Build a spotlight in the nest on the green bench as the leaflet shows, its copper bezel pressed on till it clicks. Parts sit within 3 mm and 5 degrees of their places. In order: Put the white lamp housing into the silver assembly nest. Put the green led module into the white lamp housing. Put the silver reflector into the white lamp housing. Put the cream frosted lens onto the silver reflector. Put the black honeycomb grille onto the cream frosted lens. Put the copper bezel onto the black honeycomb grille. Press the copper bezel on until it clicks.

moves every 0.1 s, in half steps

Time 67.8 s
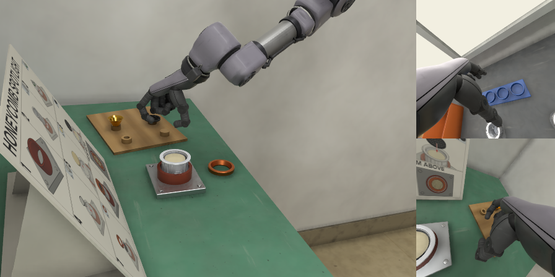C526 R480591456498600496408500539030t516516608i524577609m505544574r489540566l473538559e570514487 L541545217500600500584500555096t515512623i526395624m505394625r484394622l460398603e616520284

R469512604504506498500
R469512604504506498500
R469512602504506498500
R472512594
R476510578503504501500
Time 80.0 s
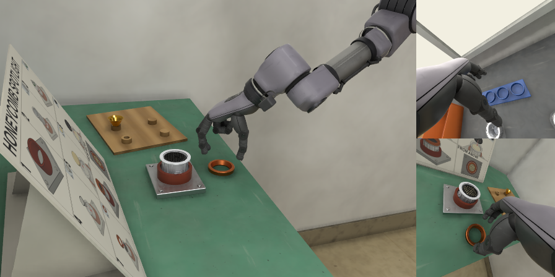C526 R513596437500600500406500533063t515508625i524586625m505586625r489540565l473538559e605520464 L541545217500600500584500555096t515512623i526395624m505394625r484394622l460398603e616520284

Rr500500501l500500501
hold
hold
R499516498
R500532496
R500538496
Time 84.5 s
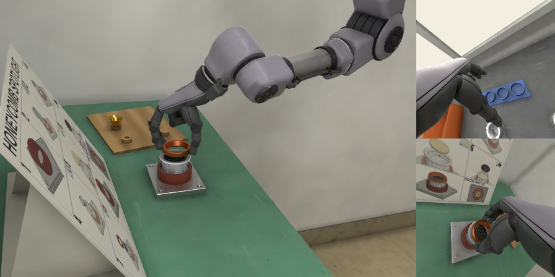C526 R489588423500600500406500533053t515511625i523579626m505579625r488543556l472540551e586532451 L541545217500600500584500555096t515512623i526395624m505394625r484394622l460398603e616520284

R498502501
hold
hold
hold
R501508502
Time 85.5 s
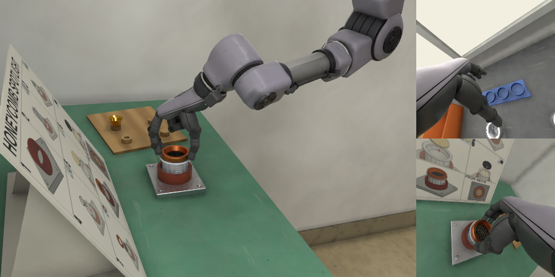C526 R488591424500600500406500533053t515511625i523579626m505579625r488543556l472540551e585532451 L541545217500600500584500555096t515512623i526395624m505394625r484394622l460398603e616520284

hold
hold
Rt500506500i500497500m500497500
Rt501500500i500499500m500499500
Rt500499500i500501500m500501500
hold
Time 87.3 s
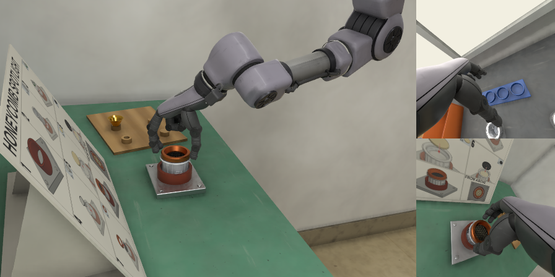C526 R489589424500600500406500533063t515508625i524585626m505585625r489540566l473538559e585532452 L541545217500600500584500555096t515512623i526395624m505394625r484394622l460398603e616520284

R500486500i500501500
R501488502t500509500i500497500m500495500r500500499
R501492502t500501500i500500499m500499500r500500501
Rt500506500i500497500m500496500r500501500
Rt500497500i500501500m500502500r500500501
Rt499500500i500498500m500498500
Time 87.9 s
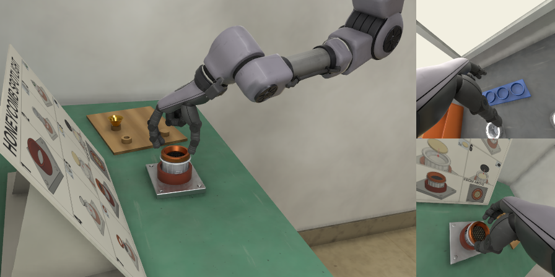C526 R489587424500600500406500533057t515512625i524584626m505583625r489540566l473538559e585532452 L541545217500600500584500555096t515512623i526395624m505394625r484394622l460398603e616520284

Rt500503500i500495500m500495500
Rt500508500i499492500m500491500
Rt500510500m500495500
Rt500504500i500495500m500495500
Rt500503500i500495500m500497500
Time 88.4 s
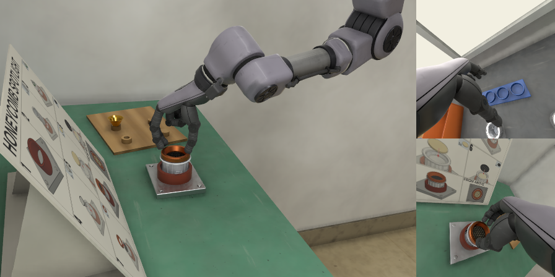C526 R489587424500600500406500533040t515520625i523575625m505574625r489540566l473538559e585532452 L541545217500600500584500555096t515512623i526395624m505394625r484394622l460398603e616520284

Rt501509498i500494499m500494498r500500499
Rt500501500i500499500m500499500
Ri500500501
R500504500t499497501i500501501
R500510500t500499500r500500501
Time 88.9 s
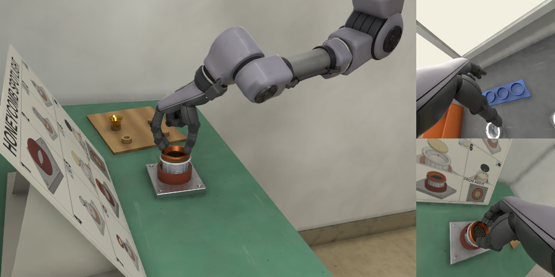C526 R489588424500600500406500533036t515521625i523572626m505572625r489540566l473538559e585532452 L541545217500600500584500555096t515512623i526395624m505394625r484394622l460398603e616520284

R500512500i500500499
R502514499
R502518499
R504522498
Rt501503499
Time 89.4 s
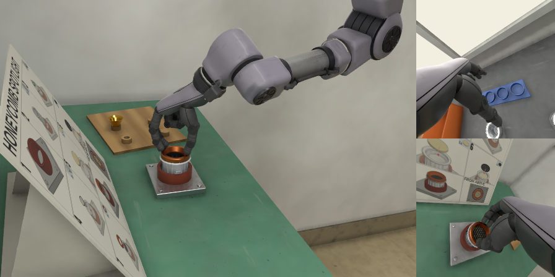C526 R488588424500600500406500533037t514519624i523572625m505571624r489540566l473538559e585532452 L540545217500600500584500555096t515512623i526395624m505394625r484394622l460398603e616520284

Rm500501501
Rt502511499i500496500m500497500r500500498l500500499
Rt502520497i499492499m500493499r500500497l500500497
R507518501500500500500t503525495i499490498m500491498l500500498
R505508502t503518497i500494499m500496499r500500499
R505496502t502506499i500497499m500504501r500500501l500500502
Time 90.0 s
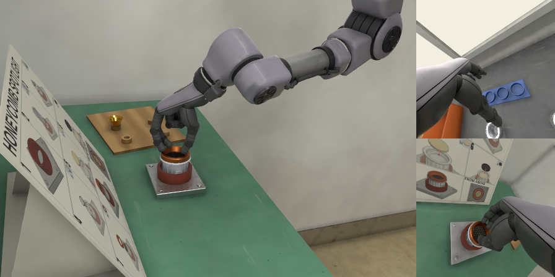C526 R488588424500600499405500533018t515534622i523571625m505563623r489540564l473538557e585532452 L540545217500600500584500555096t515512623i526395624m505394625r484394622l460398603e616520284

R507476501t500484502i500505500m500513502r500500502l500500503
R512458503t499478503i501511500m500515502r500500502
R517438507t499481501i501514500m500515501
R527428509t500485500i501512500m500512500
R534428510t500488500i501510500m500511500
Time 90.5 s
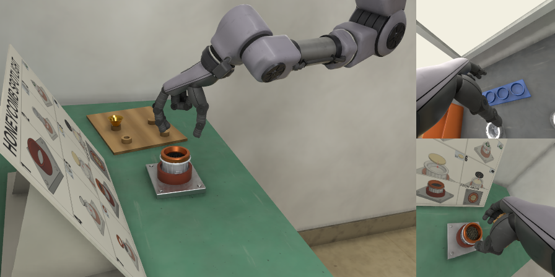C526 R492577425500600500406500533057t515511624i524584625m505583625r489540566l473538560e588530455 L540545217500600500584500555096t515512623i526395624m505394625r484394622l460398603e616520284

R535438512t500488500i501510500m500511500
R527456509t500489500i501511500m500511500
R519470506t500490500i501509500m500509500
R510484502t500494500
R503494501
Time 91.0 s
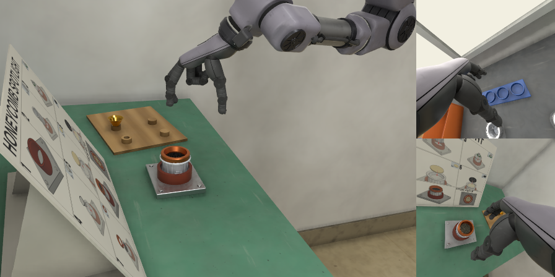C526 R498566427500600500406500533089t515495624i525599625m505598625r489540566l473538560e593528458 L541545217500600500584500555096t515512623i526395624m505394625r484394622l460398603e616520284

hold
hold
hold
hold
hold
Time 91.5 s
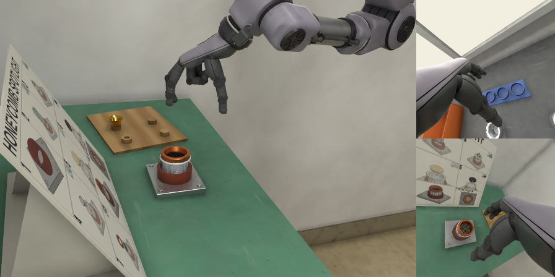C526 R498566427500600500406500533090t515494624i525599625m505599625r489540566l473538560e593528458 L541545217500600500584500555096t515512623i526395624m505394625r484394622l460398603e616520284

hold
hold
hold
hold
hold
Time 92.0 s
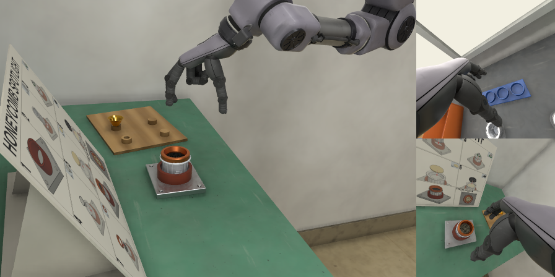C526 R498566427500600500406500533090t515494624i525599625m505599625r489540566l473538560e593528458 L541545217500600500584500555096t515512623i526395624m505394625r484394622l460398603e616520284

done
